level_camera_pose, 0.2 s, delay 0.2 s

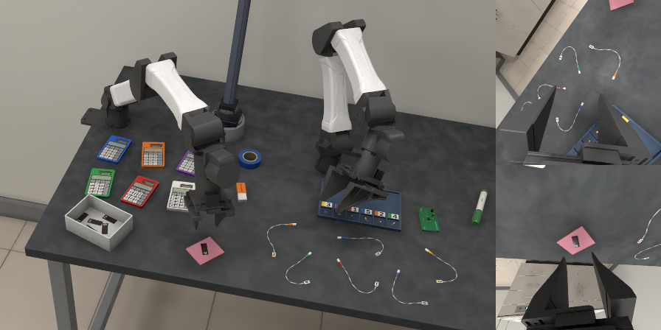R 7 1174 1119, 10 94 -33, 97 -1 25, 45. L 295 1125 1165, -33 81 -49, -33 39 86, 75. Camera 1245, 6 66 75, 100 -9 0
R502793530510594467597499525045 L574781541467581451467539586075

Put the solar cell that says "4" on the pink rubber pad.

R499775534527580446591497542045
